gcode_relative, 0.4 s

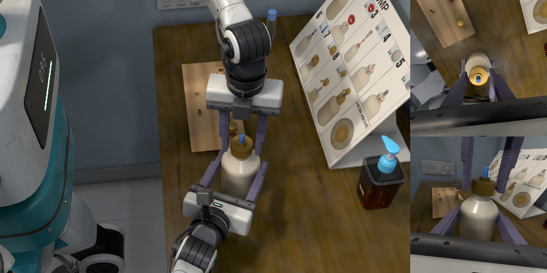R 455 85 71, 45 87 -17, 89 -46 0, 79. L 450 74 142, 0 0 -100, 96 -27 0, 53. Base. Camera 326 -552 926, 5 64 -76, 99 -11 -2

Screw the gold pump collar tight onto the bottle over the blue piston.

T1 G91 G1 X0.0 Y0.0 Z0.0 A0.0 B0.0 C0.0 S73.0
T2 G91 G1 X0.5 Y-0.4 Z0.3 A0.0 B0.0 C46.7 S53.5
